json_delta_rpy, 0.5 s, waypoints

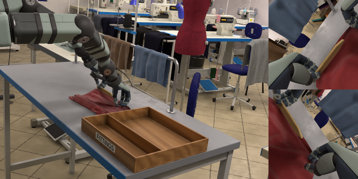R 655 -104 843, 0 0 -100, 99 13 0, 11, tips 12 27 105, 18 51 106, 3 51 105, -11 52 102. L 671 76 865, -1 -2 -100, -99 12 1, 4, tips 13 -33 103, 17 -49 105, 3 -49 105, -11 -48 102. Base. Camera -175 -1245 1354, 59 75 -30, 80 -60 9

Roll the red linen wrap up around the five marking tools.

{"right": {"position": {"x": 0.6, "y": 0.3, "z": -5.2}, "rotation": {"roll": 0.1, "pitch": -0.2, "yaw": 0.0}, "grip": 0.13, "thumb": {"thumb_x": 0.3, "thumb_y": -0.1, "thumb_z": 0.1}, "index": {"index_x": 0.1, "index_y": -0.4, "index_z": -0.7}, "middle": {"middle_x": 0.0, "middle_y": 0.6, "middle_z": -0.4}, "ring": {"ring_x": 0.0, "ring_y": 0.3, "ring_z": 0.0}}, "left": {"position": {"x": 0.1, "y": 0.2, "z": 0.0}, "grip": 0.00, "thumb": {"thumb_x": 0.6, "thumb_y": -11.0, "thumb_z": -4.0}, "index": {"index_x": 0.3, "index_y": 7.8, "index_z": -2.9}, "middle": {"middle_x": 0.1, "middle_y": 2.0, "middle_z": -0.7}, "ring": {"ring_x": 0.3, "ring_y": 1.5, "ring_z": 0.1}}, "base": {"forward": 0.1, "left": 0.2, "turn_left": 0.0}}
